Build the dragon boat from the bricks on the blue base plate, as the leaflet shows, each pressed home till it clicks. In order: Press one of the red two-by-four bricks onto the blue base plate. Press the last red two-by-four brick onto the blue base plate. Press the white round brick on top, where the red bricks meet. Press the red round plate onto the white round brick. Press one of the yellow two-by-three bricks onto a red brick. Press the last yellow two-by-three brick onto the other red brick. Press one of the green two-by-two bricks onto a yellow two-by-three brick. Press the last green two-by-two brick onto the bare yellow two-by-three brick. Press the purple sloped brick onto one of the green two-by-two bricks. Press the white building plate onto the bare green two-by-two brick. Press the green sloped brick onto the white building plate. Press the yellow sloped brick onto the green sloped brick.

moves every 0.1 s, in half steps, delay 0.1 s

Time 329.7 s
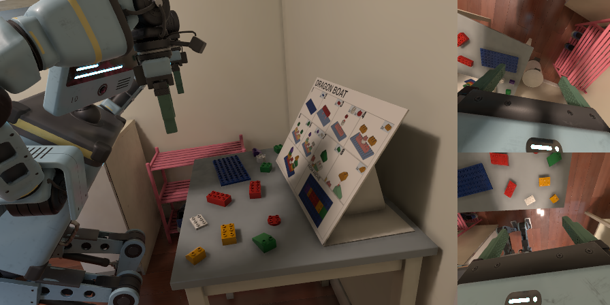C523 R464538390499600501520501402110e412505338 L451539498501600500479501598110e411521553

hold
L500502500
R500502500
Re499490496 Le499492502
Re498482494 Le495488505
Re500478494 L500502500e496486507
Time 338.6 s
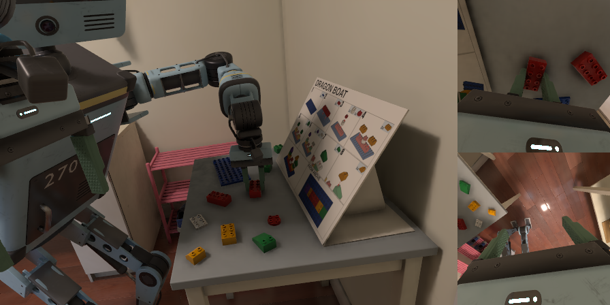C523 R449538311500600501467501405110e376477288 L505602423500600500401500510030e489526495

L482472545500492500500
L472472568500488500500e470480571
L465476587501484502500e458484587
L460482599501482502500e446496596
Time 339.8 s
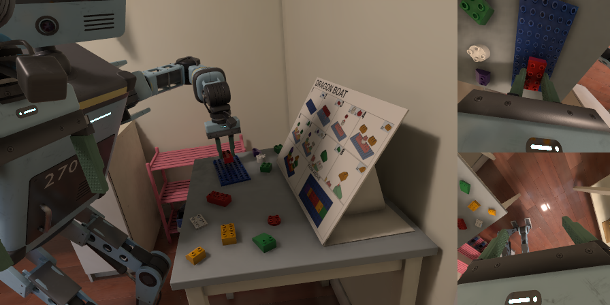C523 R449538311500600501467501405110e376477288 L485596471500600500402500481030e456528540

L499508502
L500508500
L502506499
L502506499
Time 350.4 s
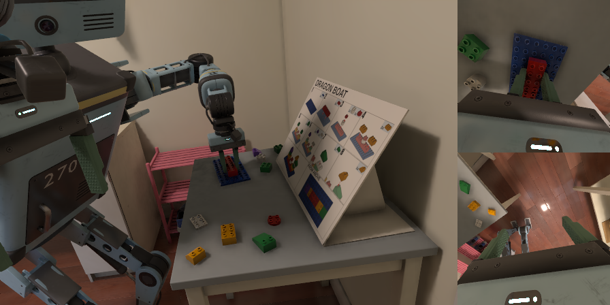C523 R449538311500600501467501405110e376477288 L488602455501600499402501481030e470526527

hold
L499516502
L500506500
L500504500
hold
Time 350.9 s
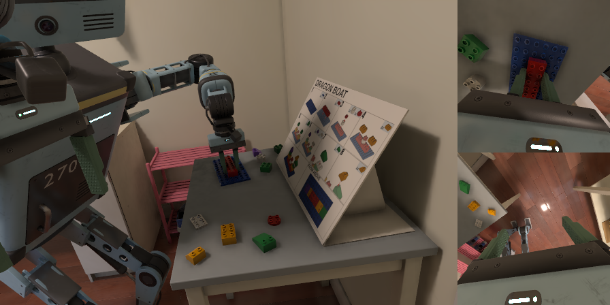C523 R449538311500600501467501405110e376477288 L488603455501600499402501481030e470526528

hold
L500500500500500500500
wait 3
L500500500500500500518
hold
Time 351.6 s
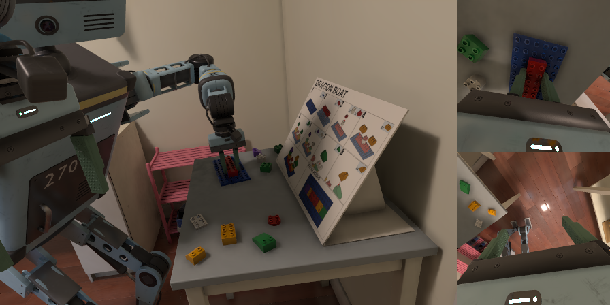C523 R449538311500600501467501405110e376477288 L488603455501600499402501481030e470527528

hold
hold
hold
L500494500
L500484500501500502500
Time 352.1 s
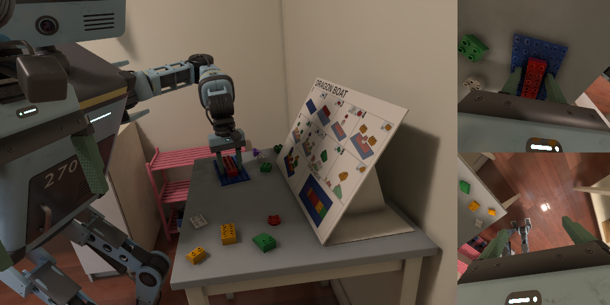C523 R449538311500600501467501405110e376477288 L488603455501600499402501481048e470527528

L500468500
L501454502
L510448507500494500500
L523450514500484500500
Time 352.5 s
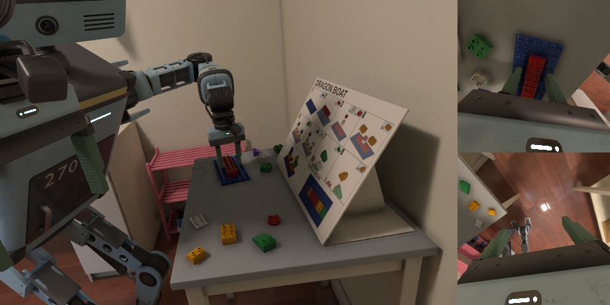C523 R449538311500600501467501405110e376477288 L488596456500600499402500481048e469525529

L543468527500472500500
L560488541500460500500
L573508550500450500500e490502509
L579524552502446499500e499504504
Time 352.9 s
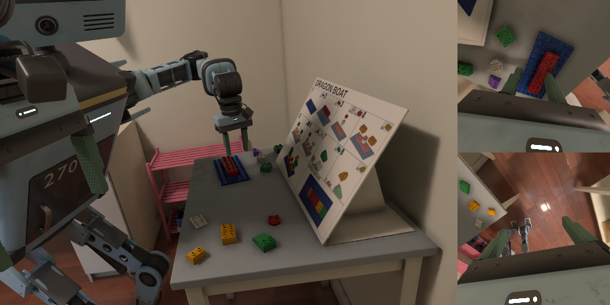C523 R449538311500600501467501405110e376477288 L497589461500600499408500462048e466524532

L571530544502452499500e505506496
L554532535502462499500e507508494
L534524524500476500500
L516518514500488500500
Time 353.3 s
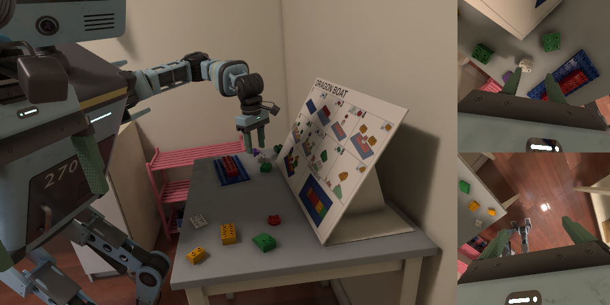C523 R449538311500600501467501405110e376477288 L512594471500600500427500432048e466525531

L507510504
hold
hold
hold
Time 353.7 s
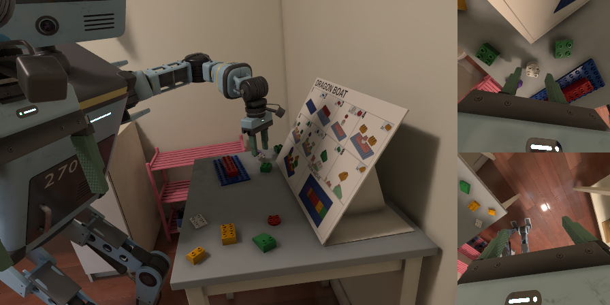C523 R449538311500600501467501405110e376477288 L514597473500600500431500428048e467525531

hold
L500506500
L501514502
L502524501
L502530501
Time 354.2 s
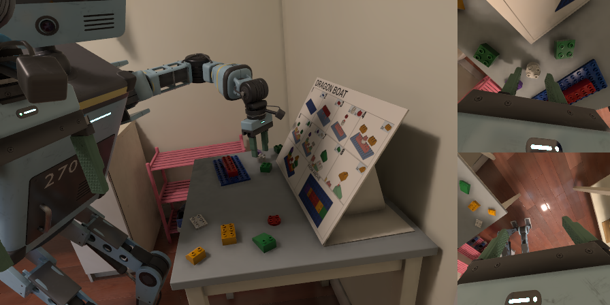C523 R449538311500600501467501405110e376477288 L514599473500600500431500428048e467526531

L500526500
L500518500
L502510499
hold
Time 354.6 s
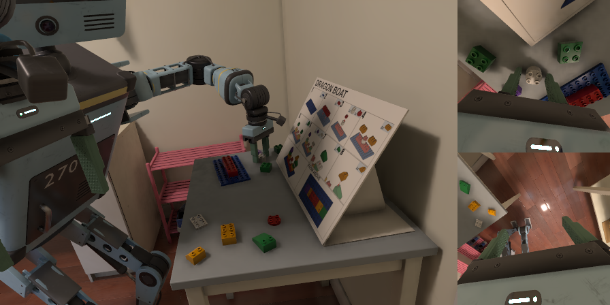C523 R449538311500600501467501405110e376477288 L514604473500600500431500428048e468528530

L500502500
L500500500500502500468
hold
hold
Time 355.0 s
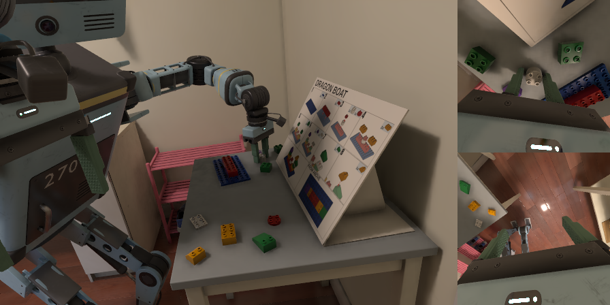C523 R449538311500600501467501405110e376477288 L515604473500600500430500428033e468528530

hold
hold
hold
L496492499
L491482496500506500500
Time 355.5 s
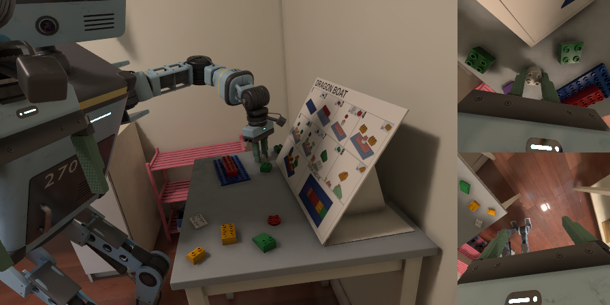C523 R449538311500600501467501405110e376477288 L515604473500600500430500428030e468528530

L474470491500518500500
L452462485500530500500
L427460477500546500500
L410464470501556502500e482490518
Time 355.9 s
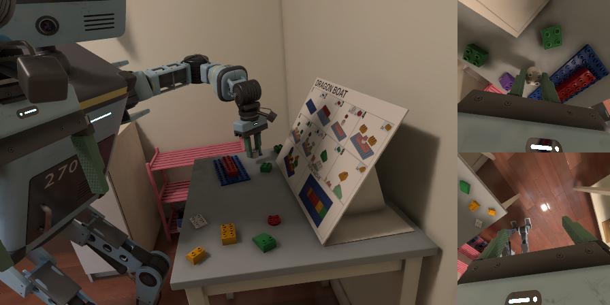C523 R449538311500600501467501405110e376477288 L507597470500600500419500442030e465527532

L412474469501554502500e489490512
L424486474499548502500e493496506
L448498484499532502500e497500503
L472502489500518500500
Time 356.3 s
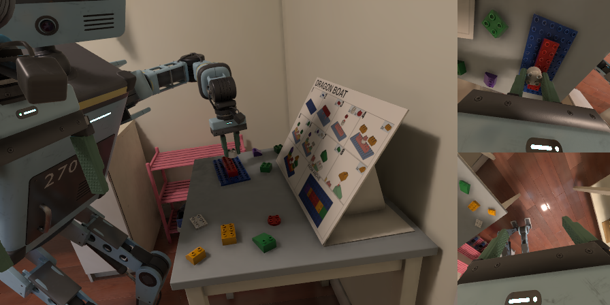C523 R449538311500600501467501405110e376477288 L489592464500600500403500476030e462525535

L488506495500508500500
L498508499
L500508500
L500508500
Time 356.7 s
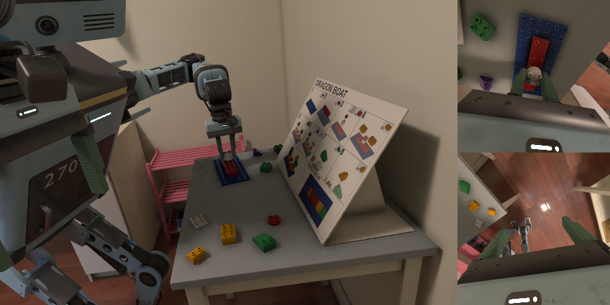C523 R449538311500600501467501405110e376477288 L487594463500600500402500482030e462525535

L500506500
L500504500
hold
hold
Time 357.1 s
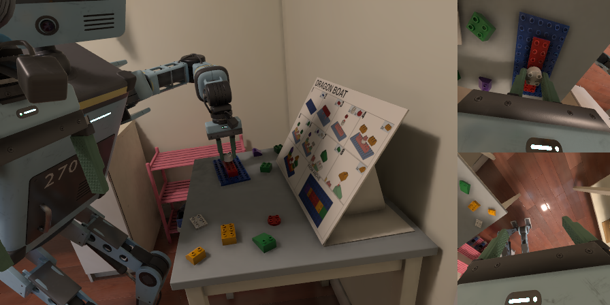C523 R449538311500600501467501405110e376477288 L486595463500600500402500482030e462526535

hold
L499506498
L499510498
L500508500
L500506500
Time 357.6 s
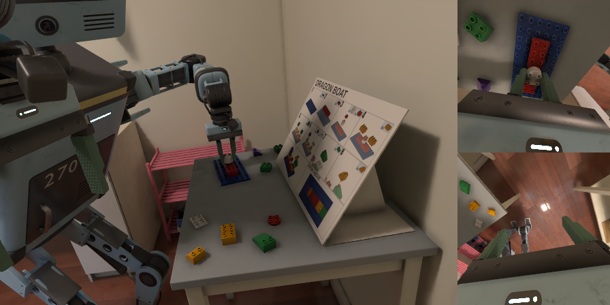C523 R449538311500600501467501405110e376477288 L486596463500600500402500482030e462526535

L500506500
L500504500
L500504500
L500506500
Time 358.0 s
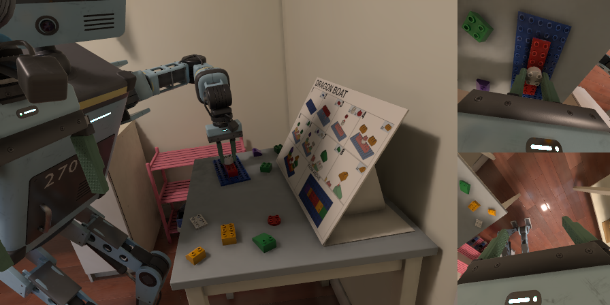C523 R449538311500600501467501405110e376477288 L486597463500600500402500482030e463526535

L498514501
L497520503499500502500
L497520503
hold
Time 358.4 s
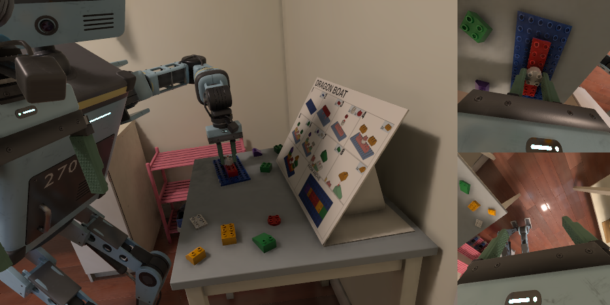C523 R449538311500600501467501405110e376477288 L486598463500600500402500482030e463527535

L499512502501500502500
L498506501
L498504501
hold
hold
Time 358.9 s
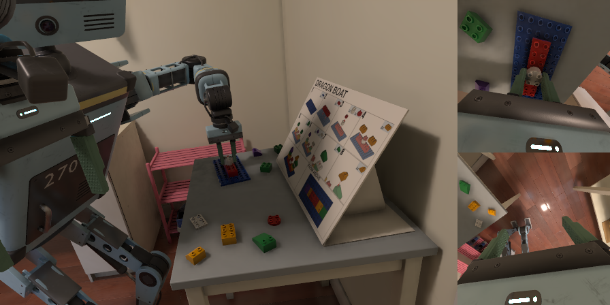C523 R449538311500600501467501405110e376477288 L486598463500600500402500482030e463527535

L500500500500500500500
hold
hold
hold
L500500500500500500518
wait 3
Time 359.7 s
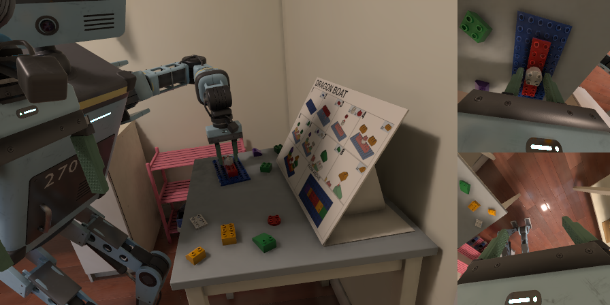C523 R449538311500600501467501405110e376477288 L486598463500600500402500482048e463527535

L500496500
L500488500
L502476493
L507468475500502500500
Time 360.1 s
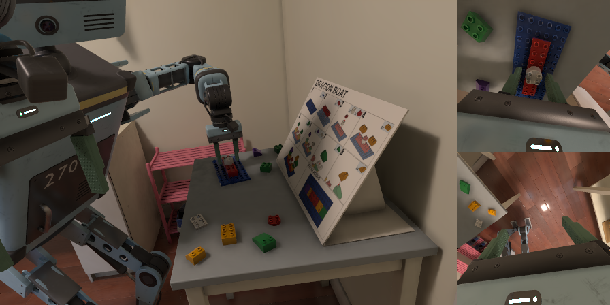C523 R449538311500600501467501405110e376477288 L486597463500600500402500482048e462527535

L517468451500506500500
L527474426500508500500
L535482405500508500500e572472411
L538488391500510500500
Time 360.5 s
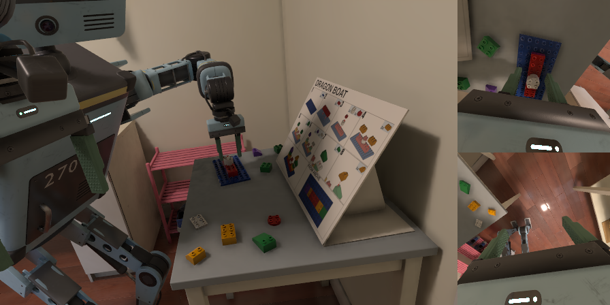C523 R449538311500600501467501405110e376477288 L490590453500600499401500485048e470523527

L540494385500510500500
L540500385500510500500
L540504385500512500500
L540510385500512500500e537500381
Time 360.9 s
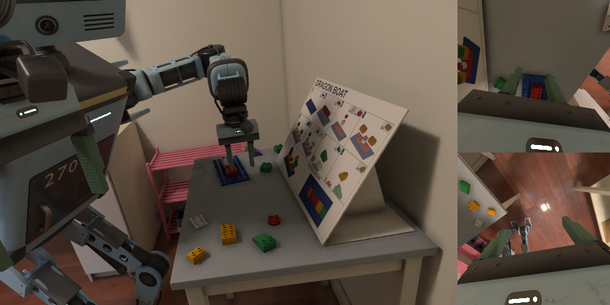C523 R449538311500600501467501405110e376477288 L499589428500600500400500493048e485520503

L540516387499510498500
L541518388499510498500
L537520396498510499500
L531522412498508499500
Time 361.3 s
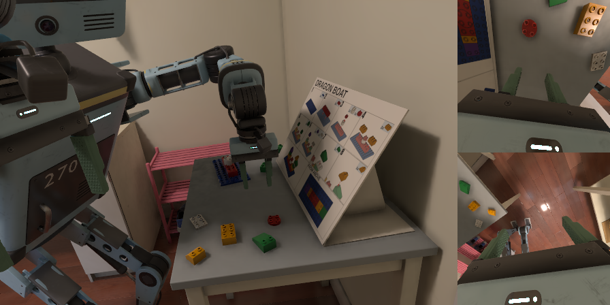C523 R449538311500600501467501405110e376477288 L507591403499600501400499501048e492522476

L525524435499506498500
L516520462499504498500
L508514485
L503506497
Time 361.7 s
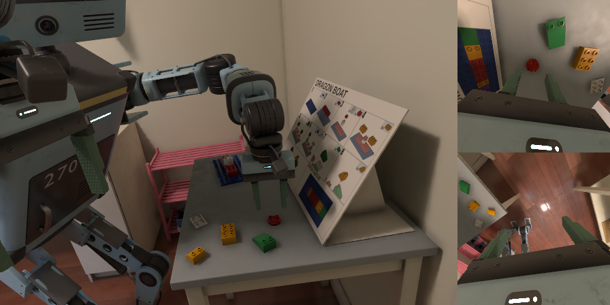C523 R449538311500600501467501405110e376477288 L512596388500600500400500506048e491526460

hold
hold
hold
hold
L500508500
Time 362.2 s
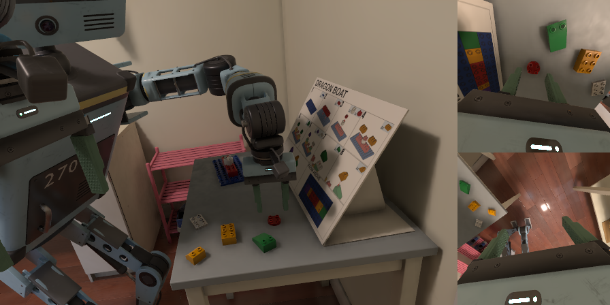C523 R449538311500600501467501405110e376477288 L513597387500600500400500506048e491527460

L502516499
L501528502
L501534502
L500528500
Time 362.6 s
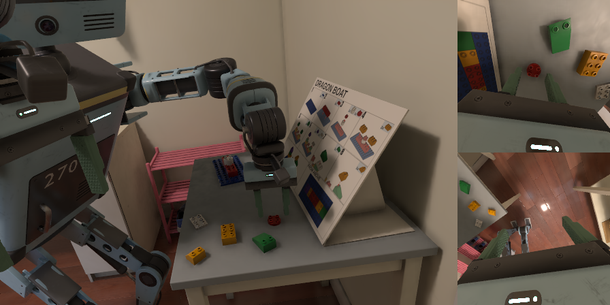C523 R449538311500600501467501405110e376477288 L513601388500600500400500506048e491529460

L499520498
L500510500
L500506500
hold
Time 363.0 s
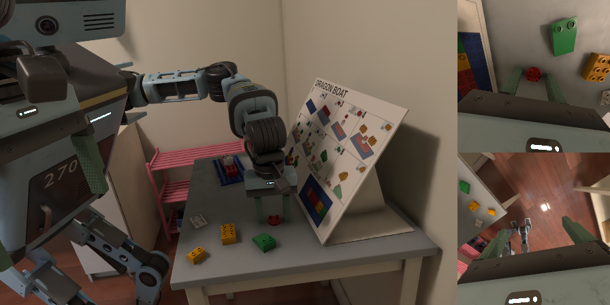C523 R449538311500600501467501405110e376477288 L513605387500600500400500506048e491531459

hold
L500500500500500500468
hold
hold
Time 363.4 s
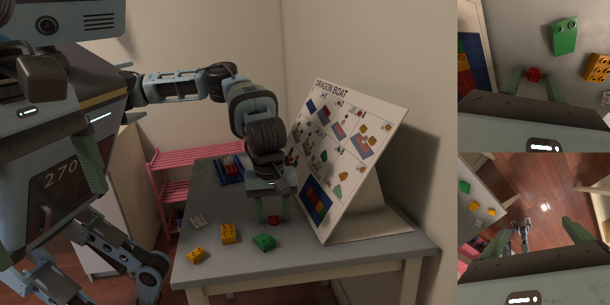C523 R449538311500600501467501405110e376477288 L513605387500600500400500506040e491531459

hold
hold
hold
L499492504
L496482509
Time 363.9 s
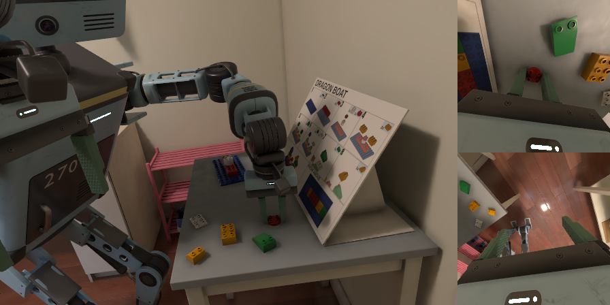C523 R449538311500600501467501405110e376477288 L513605388500600500400500506030e491531459

L491472526500498500500
L484466546501496502500e504466549
L475466574501492502500e502464579
L469466594500490500500
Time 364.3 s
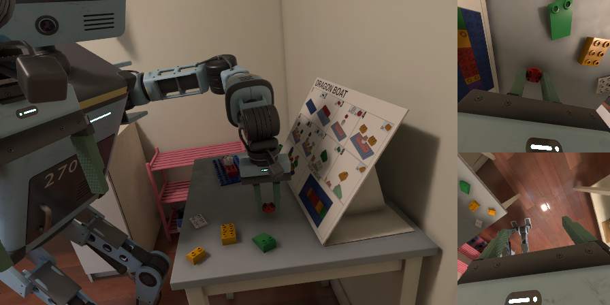C523 R449538311500600501467501405110e376477288 L510599395500600500400500504030e492527466

L465470604500490500500
L464470606501490502500
L462474609502490501500
L462478609502490501500
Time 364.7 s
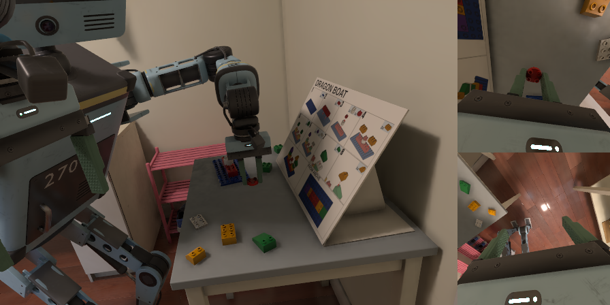C523 R449538311500600501467501405110e376477288 L502592418500600499400500496030e490521489

L463484610501490502500e456492608
L463488610501490502500e443496608
L461492611501490502500e436504604
L462496609502490501500
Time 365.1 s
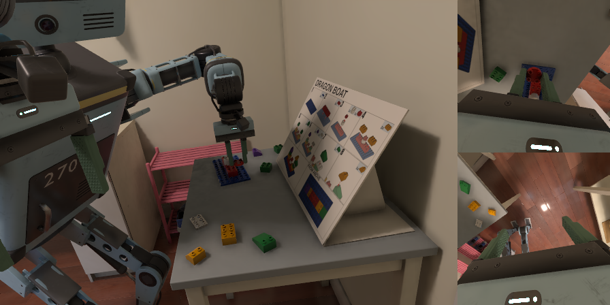C523 R449538311500600501467501405110e376477288 L494589442500600499401500488030e480520513

L469496596502492499500
L475500578500494500500
L481504551501496502500
L491506527502496501500
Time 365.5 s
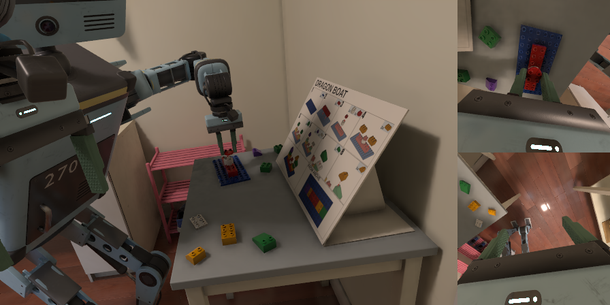C523 R449538311500600501467501405110e376477288 L487588461500600499402500483030e465523533

L497508511502498499500
L499508504
L501508502
L500506500
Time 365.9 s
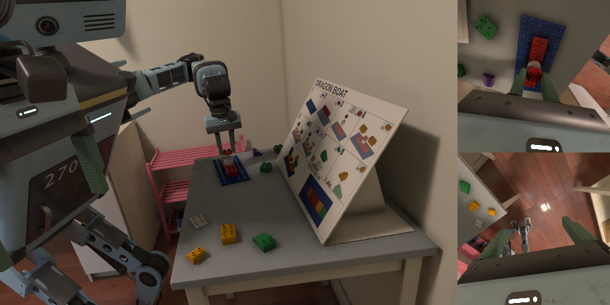C523 R449538311500600501467501405110e376477288 L486590464500600500402500482030e461525536

L502506499
hold
L500502500
hold
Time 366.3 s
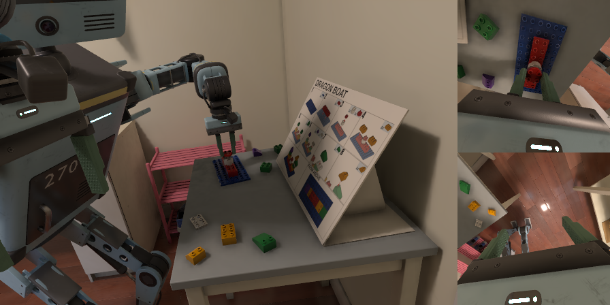C523 R449538311500600501467501405110e376477288 L487591464500600500402500482030e462525536

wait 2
L498504499
L498506499
L498508499
L498506501498500501500
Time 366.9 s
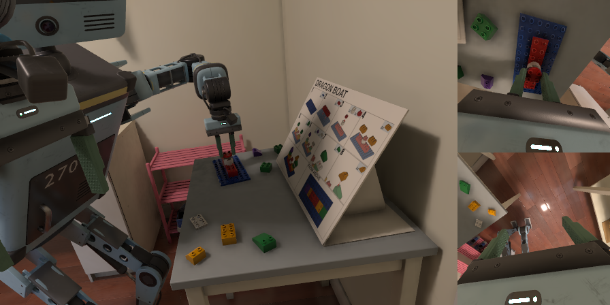C523 R449538311500600501467501405110e376477288 L486592463500600500402500482030e462526535

L500506500
hold
L500504500
L500506500
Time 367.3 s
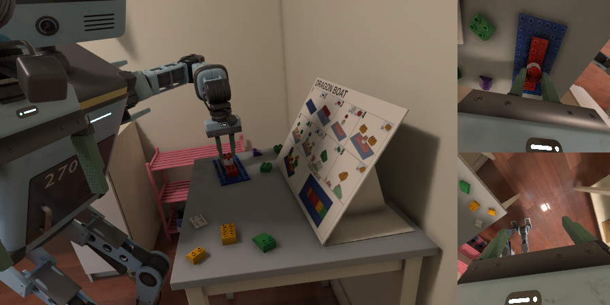C523 R449538311500600501467501405110e376477288 L486593463500600499402500482030e461526536

L499512502
L499518502
L497520503
hold
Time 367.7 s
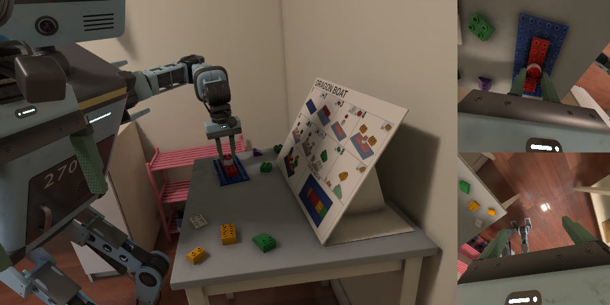C523 R449538311500600501467501405110e376477288 L486594463500600499402500482030e461527536

L499510502
L500502500
L500500500
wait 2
L498500501500500500519
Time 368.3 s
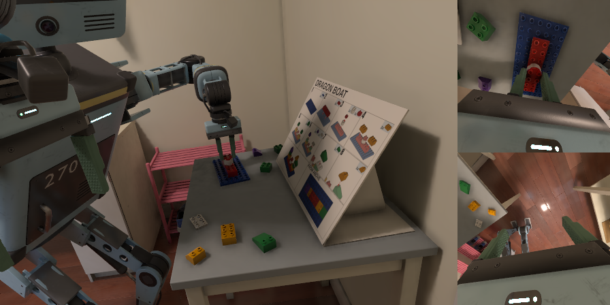C523 R449538311500600501467501405110e376477288 L486594463500600499402500482030e461527536

hold
hold
hold
L502494499
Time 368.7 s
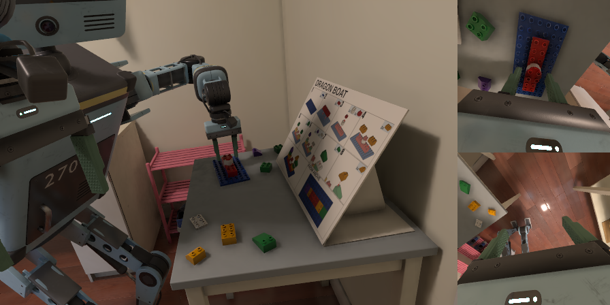C523 R449538311500600501467501405110e376477288 L486594463500600499402500482049e461527536

L501484498
L501474487
Re502500499 L499468469500502500500e524476476
L499470440500504500500
